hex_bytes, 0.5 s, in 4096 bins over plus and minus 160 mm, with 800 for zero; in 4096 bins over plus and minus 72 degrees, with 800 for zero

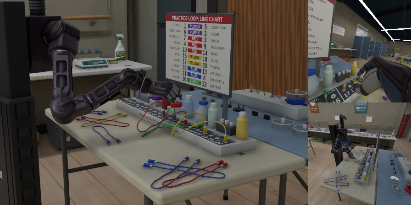R 84 344 1558, 61 73 31, 75 -40 -53, 14, tips 13 21 105, 13 57 105, 6 37 62, -8 34 55, -18 33 50. Base. Camera 526, 0 22 97, 100 0 0

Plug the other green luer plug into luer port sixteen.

9378128F27407794A1D55800800800800800800800800800800800800800800800800800800
